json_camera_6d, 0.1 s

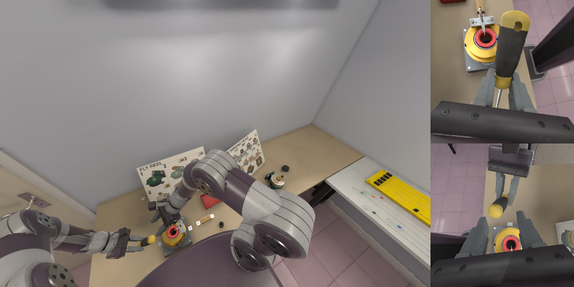R -246 351 608, -59 77 25, -56 -62 55, 49. L -336 456 650, 60 49 63, 14 72 -69, 26. Base. Camera 947, 0 -73 -69
{"right": {"position": [-0.246, 0.351, 0.608], "rotation": [-0.576, -0.190, -0.795, -0.561, -0.615, 0.554], "gripper": 0.049}, "left": {"position": [-0.336, 0.456, 0.650], "rotation": [0.787, -0.499, -0.363, 0.138, 0.715, -0.685], "gripper": 0.026}, "base": [0.000, 0.000, 0.000]}

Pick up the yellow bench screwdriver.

{"right": {"position": [-0.247, 0.351, 0.608], "rotation": [-0.576, -0.190, -0.795, -0.561, -0.616, 0.554], "gripper": 0.049}, "left": {"position": [-0.322, 0.449, 0.642], "rotation": [0.693, -0.673, -0.259, 0.413, 0.665, -0.622], "gripper": 0.017}, "base": [0.000, 0.000, 0.000]}
